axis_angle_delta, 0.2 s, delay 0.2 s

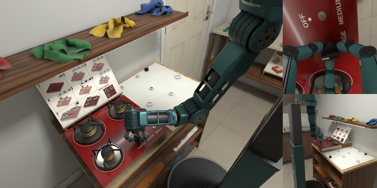R 342 287 106, 1 0 -100, -69 72 -1, 29, tips 0 -23 152, 20 12 152, -20 11 152. Base. Camera -42 585 834, 55 -50 -67, -71 -70 -6

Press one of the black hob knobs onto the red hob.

position: 0.1 0.0 -1.0; rotation: 0.85 -0.12 -0.51 0.1; gripper: 1.5; thumb: 0.0 0.9 -0.4; index: -1.2 -1.1 -0.6; middle: 1.1 -0.7 -0.5
base: 0.0 0.0 0.0
